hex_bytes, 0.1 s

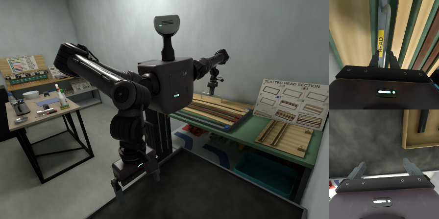R -106 399 342, 0 100 0, -73 0 -69, 110. L 407 538 1497, -14 98 -12, -72 -18 -67, 27. Base. Camera 1441, -4 40 91, 100 9 0

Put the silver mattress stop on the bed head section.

8008008008008008000008048057DA800800800C11800800800
